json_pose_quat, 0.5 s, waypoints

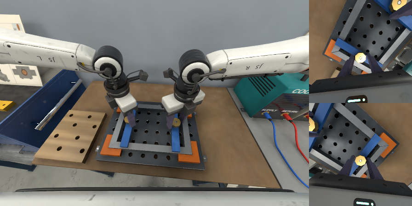R 364 -89 930, 0 0 -100, 41 -91 0, 50. L 381 110 931, 0 0 -100, -80 -60 0, 50. Base. Head 0 50. Camera 147 0 1318, 64 0 -77, 0 -100 0
{"right": {"position": [0.364, -0.089, 0.930], "rotation": [0.001, 0.978, 0.209, 0.002], "gripper": 0.050}, "left": {"position": [0.381, 0.110, 0.931], "rotation": [0.001, -0.894, 0.449, 0.002], "gripper": 0.050}, "base": [0.000, 0.000, 0.000], "head": [0.001, 0.872]}

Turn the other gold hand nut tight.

{"right": {"position": [0.365, -0.089, 0.930], "rotation": [0.000, 0.865, 0.501, 0.002], "gripper": 0.010}, "left": {"rotation": [-0.001, -0.989, 0.150, 0.003], "gripper": 0.010}}
